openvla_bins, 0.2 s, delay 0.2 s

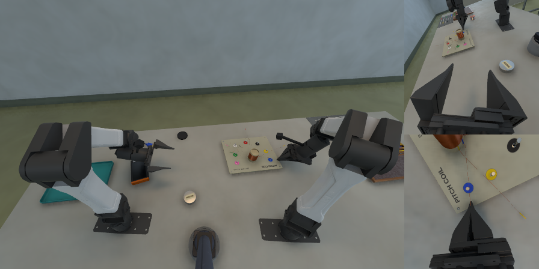R 364 117 737, -32 59 74, 17 -73 66, 0. L -128 93 617, 94 21 26, -13 95 -30, 75. Camera 645, 0 -68 -73

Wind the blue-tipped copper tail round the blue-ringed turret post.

127 129 127 129 128 129 0 128 128 128 128 128 128 255
